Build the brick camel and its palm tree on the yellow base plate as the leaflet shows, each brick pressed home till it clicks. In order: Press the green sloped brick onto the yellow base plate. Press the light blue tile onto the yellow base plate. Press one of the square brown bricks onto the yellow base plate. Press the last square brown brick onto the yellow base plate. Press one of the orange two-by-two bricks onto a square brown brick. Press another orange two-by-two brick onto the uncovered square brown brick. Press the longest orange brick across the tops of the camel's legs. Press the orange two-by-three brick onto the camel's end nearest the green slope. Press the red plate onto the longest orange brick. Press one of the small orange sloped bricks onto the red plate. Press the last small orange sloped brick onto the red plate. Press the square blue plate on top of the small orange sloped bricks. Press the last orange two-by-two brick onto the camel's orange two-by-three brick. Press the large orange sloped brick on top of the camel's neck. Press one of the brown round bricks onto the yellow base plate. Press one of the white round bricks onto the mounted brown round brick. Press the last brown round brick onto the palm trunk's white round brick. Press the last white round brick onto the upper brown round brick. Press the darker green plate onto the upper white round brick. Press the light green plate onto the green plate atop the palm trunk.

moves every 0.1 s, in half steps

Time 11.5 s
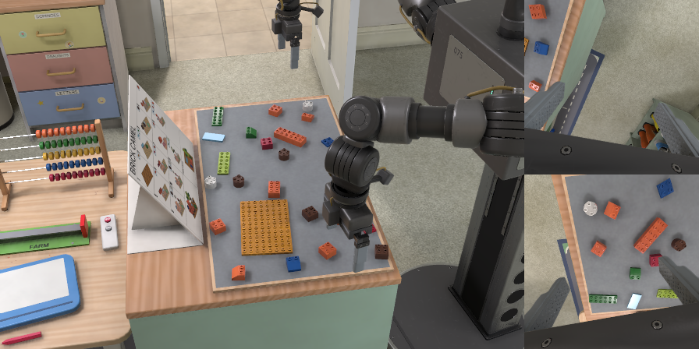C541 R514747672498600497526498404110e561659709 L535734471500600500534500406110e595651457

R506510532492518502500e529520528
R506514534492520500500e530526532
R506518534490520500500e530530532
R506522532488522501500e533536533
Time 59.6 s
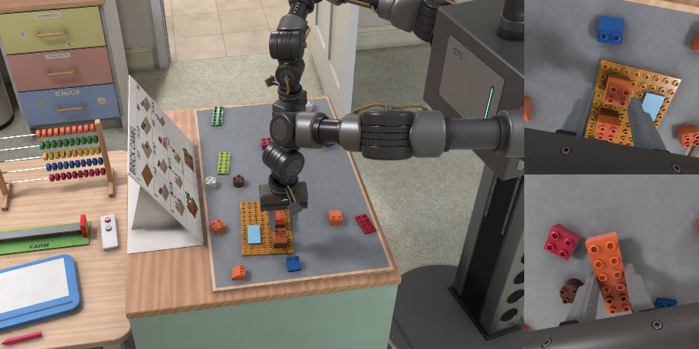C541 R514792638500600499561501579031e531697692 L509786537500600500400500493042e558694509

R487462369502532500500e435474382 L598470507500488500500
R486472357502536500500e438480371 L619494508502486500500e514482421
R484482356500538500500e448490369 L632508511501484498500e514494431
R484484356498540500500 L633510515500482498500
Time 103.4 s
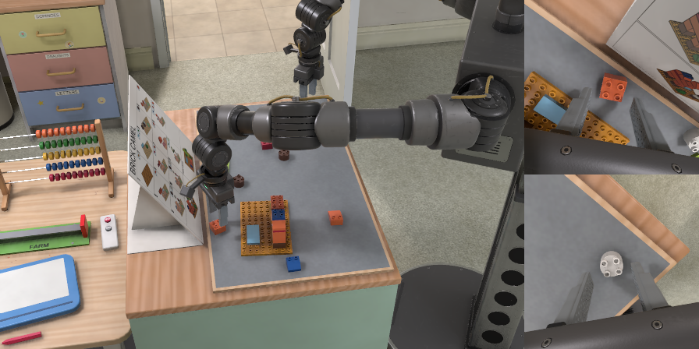C541 R530791684500600500551500586048e578692708 L466791552500600500449500586048e513696521

R500500500 L500526502
L500538502
L498540500
L500534500
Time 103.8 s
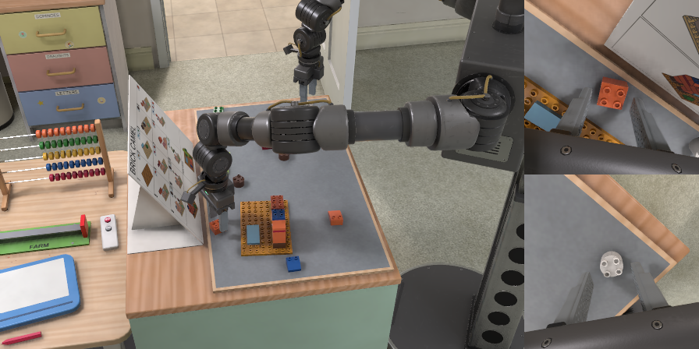C541 R530791684500600500551500586048e578692708 L466798552500600500449500586048e513700522

L500520500
L500508500500502500460
L500502500500502500460
L500500500500500500460
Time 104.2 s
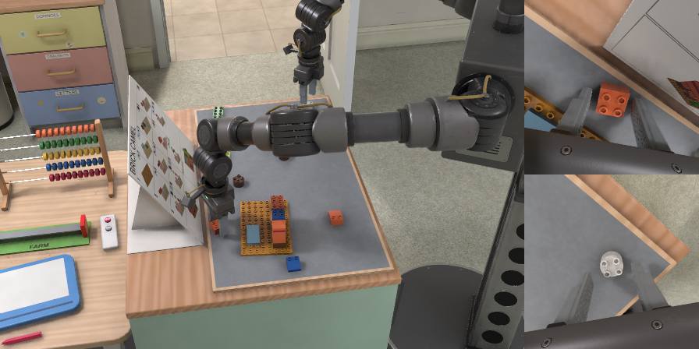C541 R530791684500600500551500586048e578692708 L466800552500600500450500586046e513702523

L500500500500500500460
L500498500500500500468
hold
L502486500
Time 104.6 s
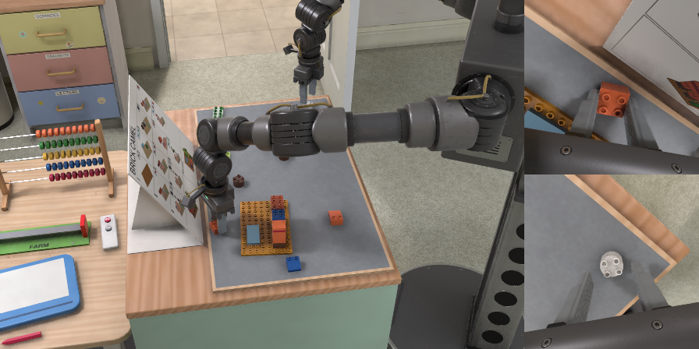C541 R530791684500600500551500586048e578692708 L466800552500600500450500586031e513702523

L504466501500504500500
L515444503500522500500
L536430504500554500500
L554430501500582500500e509438451
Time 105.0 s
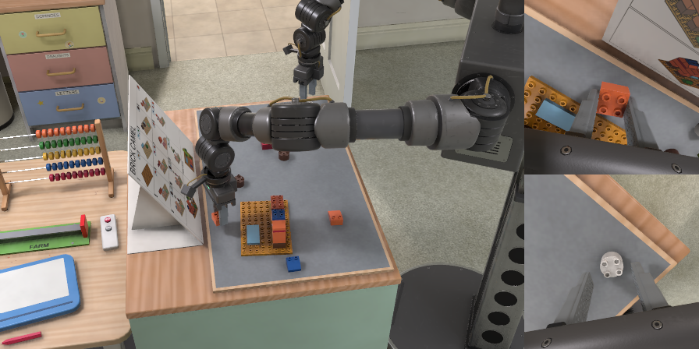C541 R530791684500600500551500586048e578692708 L469791553500600500464500593031e514694519

L563440504500596500500
L563452505500600498500
L563462505500600498500
L563466505500598498500e511470469
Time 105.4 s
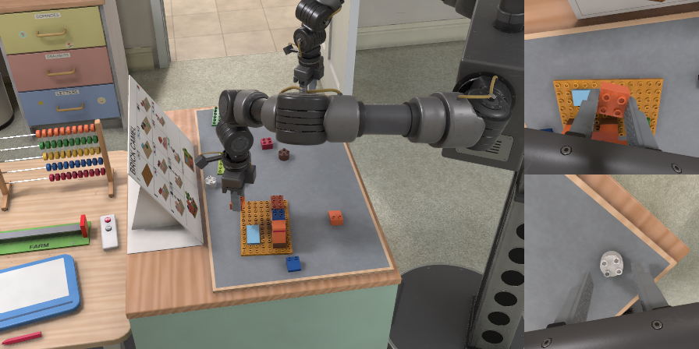C541 R530791684500600500551500586048e578692708 L481781554500600500529500596031e516684511

L565470505500600500500e511476469
L565474505500600500500
L565476505500600500500
L561482506500594498500
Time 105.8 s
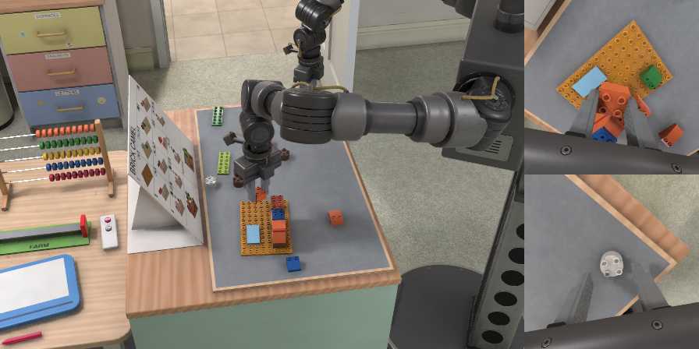C541 R530791684500600500551500586048e578692708 L494775555499600500583501556031e518678505

L555488505500588498500
L542496504500570498500
L530506503500548500500
L519508502500526500500
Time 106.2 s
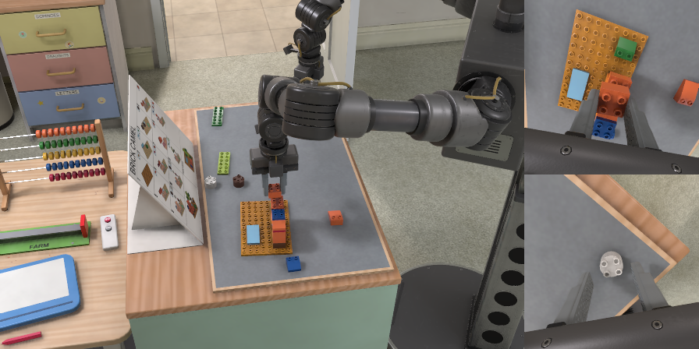C541 R530791684500600500551500586048e578692708 L502774555500600500599500510031e519676504

L511506502500514500500
L504502501
L502502500
hold
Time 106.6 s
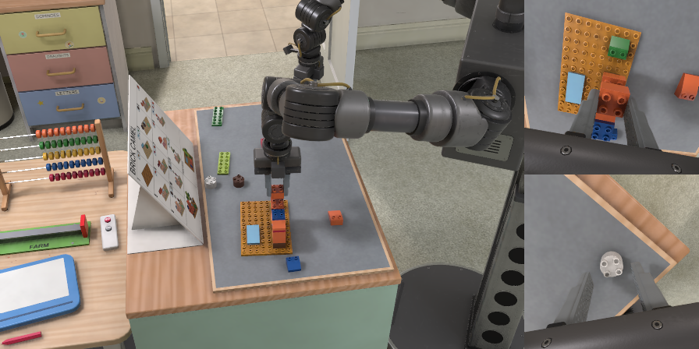C541 R530791684500600500551500586048e578692708 L504775556500600500600500504031e519676504

hold
hold
L500510500
L499520502e496506507
L500522502
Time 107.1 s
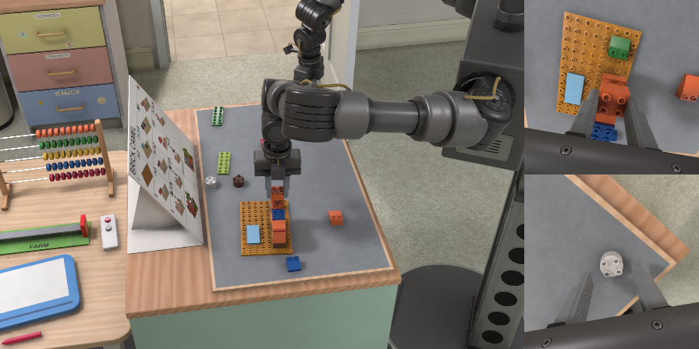C541 R530791684500600500551500586048e578692708 L504777556500600500600500504031e519677505

L500514502
L500510500
L500508500e498516492
L500510500e498520490
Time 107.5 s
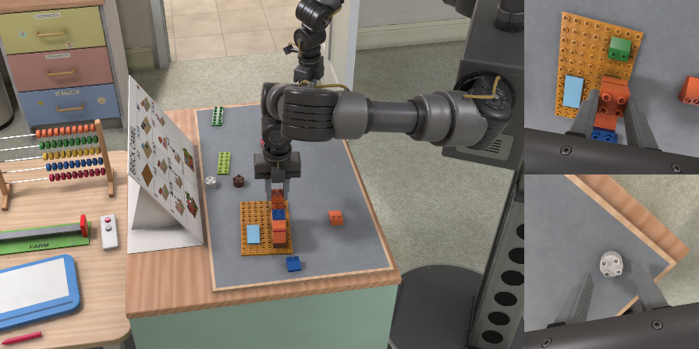C541 R530791684500600500551500586048e578692708 L504779556499600500600501504031e518679505

Le498520490
L500508500
L500508500
hold
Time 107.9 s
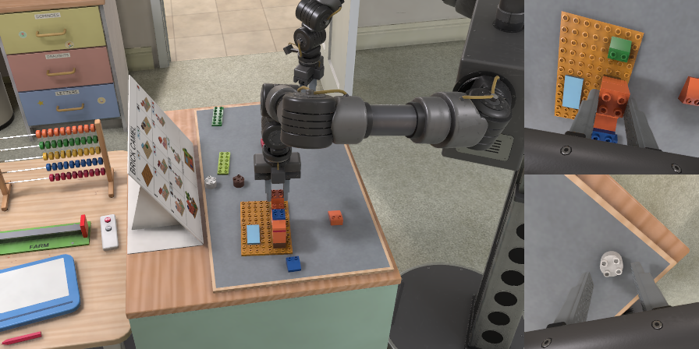C541 R530791684500600500551500586048e578692708 L504780556500600500600500504031e518681504

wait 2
L500504500
L500502500
L500500500
L500500500500502500511
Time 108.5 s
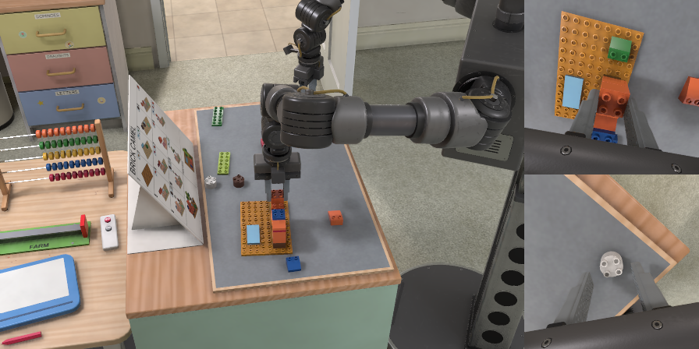C541 R530791684500600500551500586048e578692708 L504780556500600499600500504031e518681504

hold
hold
hold
L500494500
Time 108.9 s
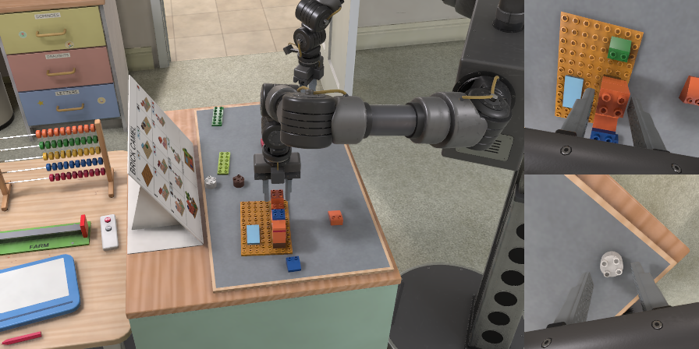C541 R530791684500600500551500586048e578692708 L504780556500600499600500503042e518681504

L500476500
L506454501
L529440501500498500500
L560442500500498500506
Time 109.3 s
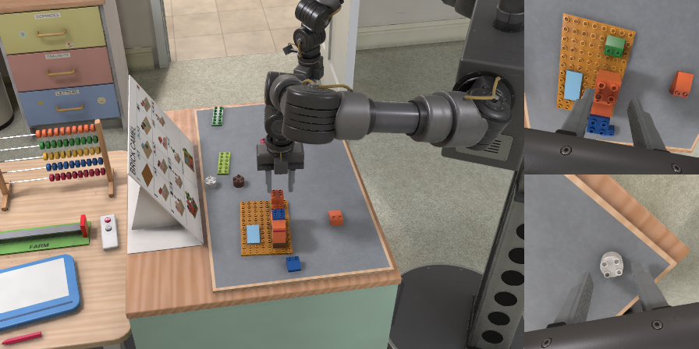C541 R530791684500600500551500586048e578692708 L507771556500600500600500504042e519676503

L593480500500498500500
L611522500500498500500
L619558500500496498500e485530524
L610570503
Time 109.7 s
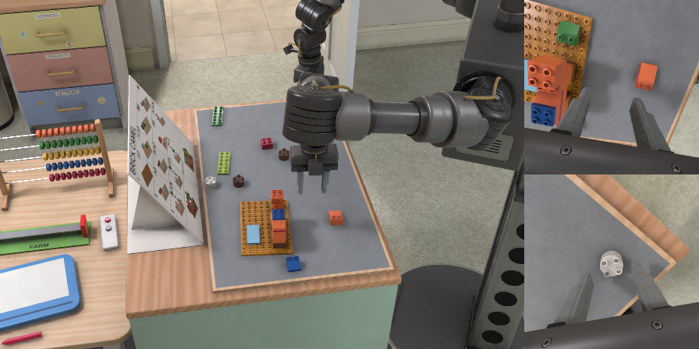C541 R530791684500600500551500586048e578692708 L528776556499600500600501506048e519677503

L595576502
L575574503501498498500
L548562501
L524546498
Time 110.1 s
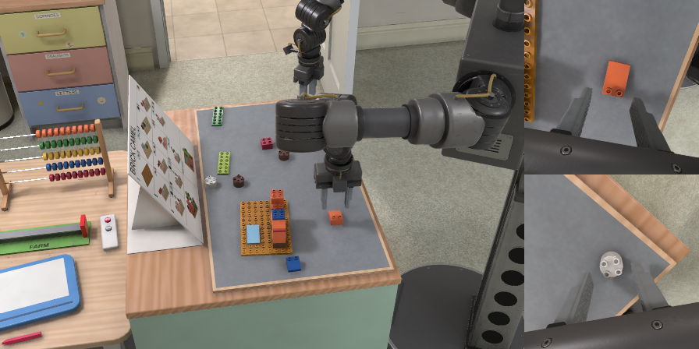C541 R530791684500600500551500586048e578691708 L541789557500600500600500507048e515688511

L508526498500500500500
hold
L500500502
hold
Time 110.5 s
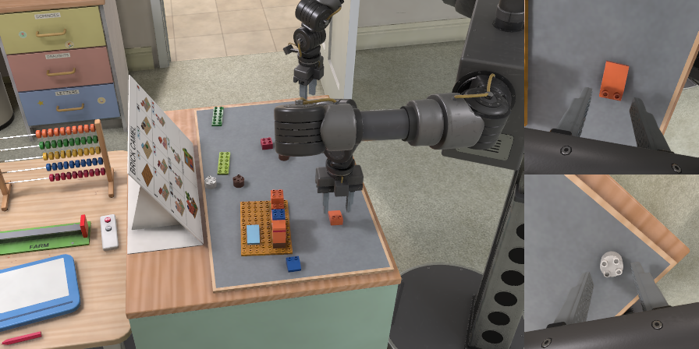C541 R530791684500600500551500586048e578691708 L542791557500600500600500507048e515692511

hold
L500518500
L500536500
L500544500
